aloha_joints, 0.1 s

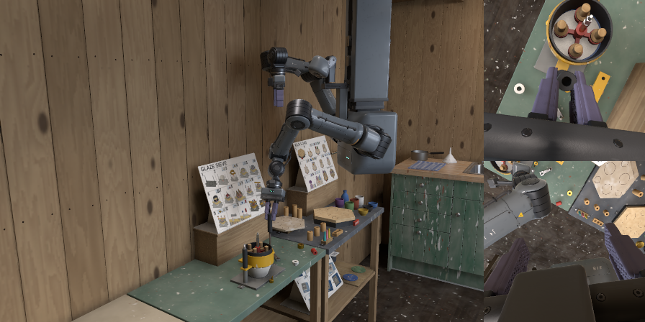R joints 157 -1 -141 69 80 104 -64, 392 5 693, 0 0 -100, 0 -100 0, 94. L joints 115 12 -131 112 -72 2 68, 453 186 226, 18 39 -91, 91 -41 0, 18. Torso joints 754. Base. Camera 632 1813 774, -4 -98 -18, -100 4 -2
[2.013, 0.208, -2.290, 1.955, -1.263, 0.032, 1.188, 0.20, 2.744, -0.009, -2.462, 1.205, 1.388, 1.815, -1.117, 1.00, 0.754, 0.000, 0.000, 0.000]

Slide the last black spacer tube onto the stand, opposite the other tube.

[1.992, 0.200, -2.297, 1.945, -1.258, 0.015, 1.193, 0.00, 2.744, -0.008, -2.461, 1.205, 1.387, 1.815, -1.117, 1.00, 0.754, 0.000, 0.000, 0.000]
